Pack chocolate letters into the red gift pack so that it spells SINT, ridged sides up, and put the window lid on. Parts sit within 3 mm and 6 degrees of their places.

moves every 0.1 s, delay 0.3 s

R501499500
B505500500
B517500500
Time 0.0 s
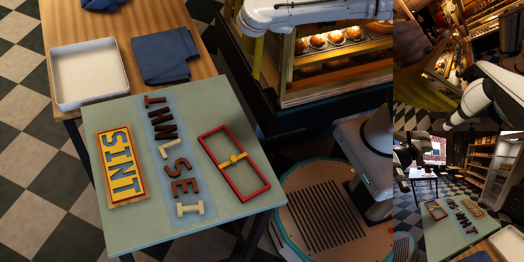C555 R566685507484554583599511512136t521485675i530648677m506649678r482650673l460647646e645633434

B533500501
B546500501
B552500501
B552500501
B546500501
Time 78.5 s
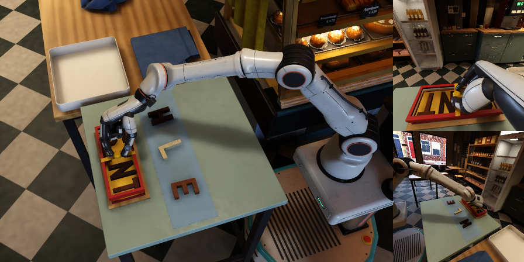C555 R442763414495581441400497505009t522546676i522589678m510564589r486561580l469560572e575682433

R501503500
R501503500
R501503500
R501503500
R501503500
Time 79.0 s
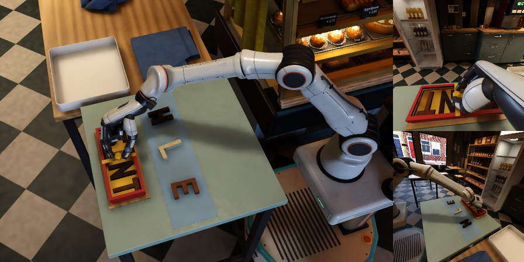C555 R442765413495581442400497505009t522546676i522589678m510564589r486561580l469560573e575682433

R501503500
R501503500
R501503500
hold
hold
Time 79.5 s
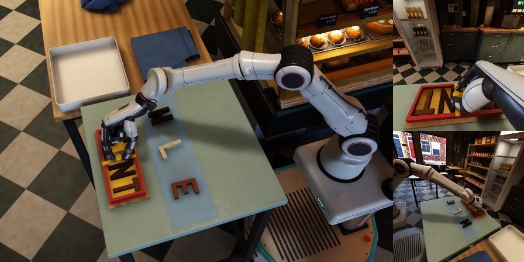C555 R442768413495581442400497505009t522546676i522589678m510564589r486561580l469560573e574682433

Rt500504499i500495499
Rt500501500i500499500
Rt500499500i500501500
Rt500498500i500502500
Rt500498500i500502500
Rt500497500i500503500
Rt500495500i500504500m500500503r500498503l500499502
Rt500495500m499498509r500499505l501497507
Rm499499506r500499505l500498505
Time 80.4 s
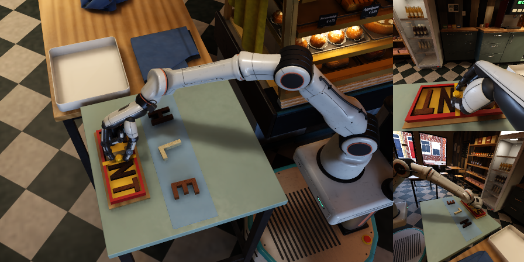C555 R442769413495581442400497505013t522544676i522591678m510564589r486561580l469560572e574683433

Rm499499509r500498509l501498507
R501494499t500499500m500501505l501499506
R501485499m500502505r500499507l501498504
R504474500t499494500i499505500m500500503l501500502
R510466501t499489500i499510500m500500503l500500501
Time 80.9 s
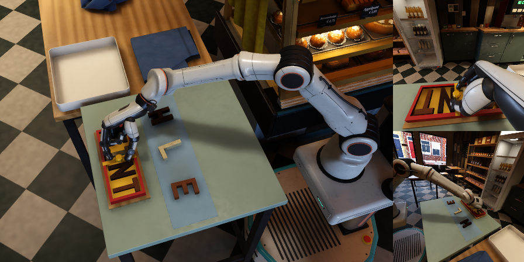C555 R442769413495581442400497505019t522539676i522596678m509563597r486558587l469557579e574683433

R517462501t500484500i500515500
R524464501t501487500i500513500m500499502
R527469501
R524475501t500497500
R519480500
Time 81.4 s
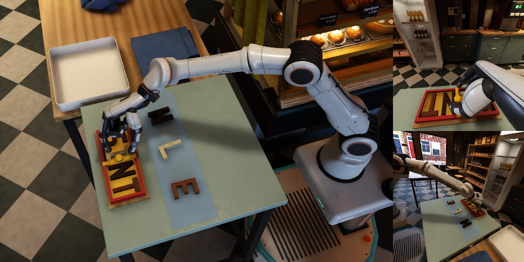C555 R446755413494581442400497506036t521528676i521606678m509563604r486557594l469555584e580676432

R513485499
R507491500
R503496500
hold
R501499500500499500500
